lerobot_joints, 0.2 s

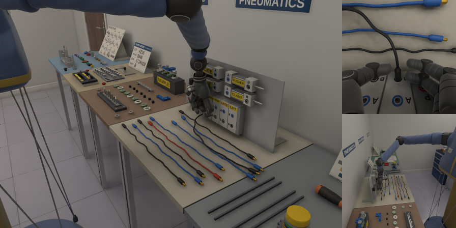R joints 85 38 -113 84 -60 -7 54, 856 -303 51, 11 -1 -99, 14 99 0, 27, tips 0 -26 159, 15 24 160, -15 24 160. Torso joints 872. Base. Camera 41 -1212 639, 51 74 -43, 82 -58 -3
{"j1.pos": 85.0, "j2.pos": 38.0, "j3.pos": -113.1, "j4.pos": 83.6, "j5.pos": -59.7, "j6.pos": -6.6, "j7.pos": 54.1, "grip.pos": 18, "thumb_x.pos": 0.0, "thumb_y.pos": -25.8, "thumb_z.pos": 159.1, "index_x.pos": 15.2, "index_y.pos": 23.9, "index_z.pos": 159.8, "middle_x.pos": -15.2, "middle_y.pos": 23.9, "middle_z.pos": 159.9, "t1.pos": 872.5, "forward.pos": 0.0, "left.pos": 0.0, "turn_left.pos": 0.0}

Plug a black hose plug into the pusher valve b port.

{"j1.pos": 86.3, "j2.pos": 39.1, "j3.pos": -113.3, "j4.pos": 86.8, "j5.pos": -60.4, "j6.pos": -6.8, "j7.pos": 52.2, "grip.pos": 17, "thumb_x.pos": 0.0, "thumb_y.pos": -24.5, "thumb_z.pos": 158.4, "index_x.pos": 15.2, "index_y.pos": 24.3, "index_z.pos": 159.5, "middle_x.pos": -15.2, "middle_y.pos": 24.3, "middle_z.pos": 159.8, "t1.pos": 874.8, "forward.pos": 0.1, "left.pos": 0.0, "turn_left.pos": 0.0}
